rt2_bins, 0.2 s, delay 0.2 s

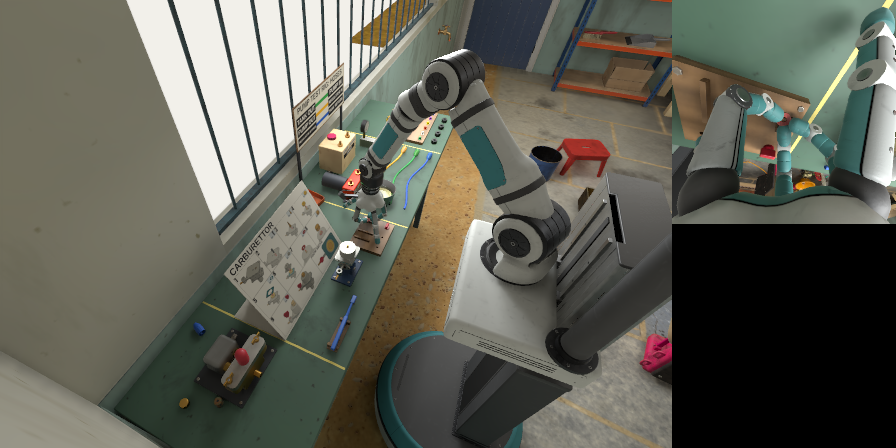R 490 -231 22, 0 0 -100, -58 -81 0, 12, tips 0 -14 132, 104 -34 136, 8 11 133, -8 11 132, -107 -35 135. Base. Camera 236 612 935, 28 -62 -73, -91 -40 -1

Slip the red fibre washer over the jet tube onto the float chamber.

0 128 138 144 128 128 123 240 128 128 129 128 128 128 127 127 127 128 128 128 131 129 131 128 128 128
